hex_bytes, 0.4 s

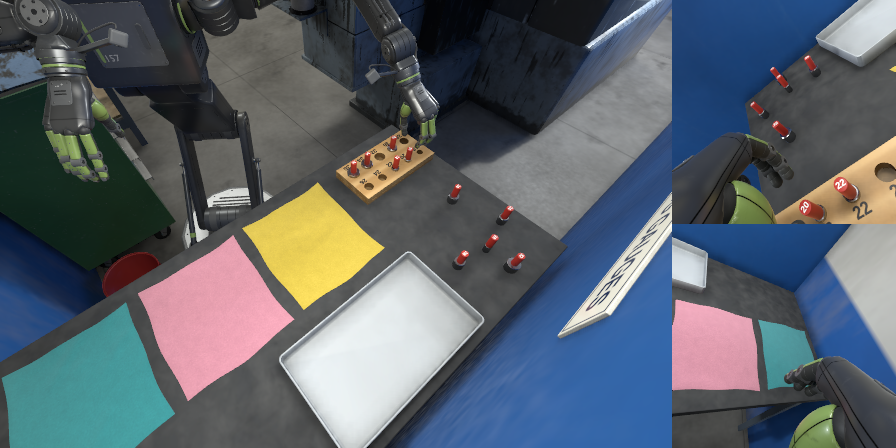R -445 431 463, 0 100 0, 7 0 -100, 96, tips 15 -12 123, 21 106 124, 4 106 125, -13 107 122, -28 104 102. L 200 590 682, 1 100 -2, -64 2 77, 40, tips 15 -19 125, 24 -75 125, 6 -75 125, -10 -40 66, -21 -39 59. Base. Camera 705, -1 83 56, 100 1 0

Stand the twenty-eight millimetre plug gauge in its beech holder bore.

8008008008008008000008008008008008008008008008008008008008008008008077FF7097EC8017F193E800800800800800800800800800800800800800800800800800800
